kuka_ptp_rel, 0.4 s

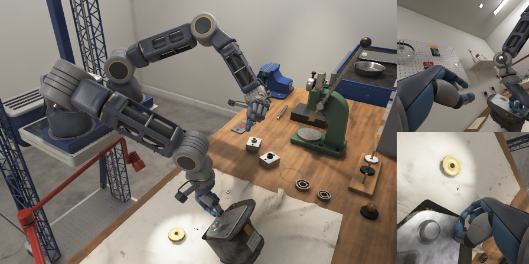R joints 33 63 49 76 143 -48 30, 840 -170 75, 71 3 -70, -66 36 -66, 6, tips 15 26 90, 15 53 92, 6 37 55, -9 35 49. L joints 36 63 39 84 -99 -67 55, 809 47 233, 19 -89 -41, -40 32 -86, 6, tips 13 -26 104, 13 -53 105, 5 -36 62, -8 -34 55. Torso joints 626. Camera 1123 -674 704, -48 70 -54, 83 56 -1

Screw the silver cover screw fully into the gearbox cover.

R: PTP_REL {A1 -11.56, A2 -5.40, A3 -10.99, A4 4.76, A5 -21.42, A6 -3.32, A7 -9.63}
R: GRIP(6.4)
R: SET_middle({middle_x 0.0, middle_y -1.0, middle_z 2.5})
R: SET_ring({ring_x 0.2, ring_y -1.3, ring_z 4.3})
L: GRIP(6.7)
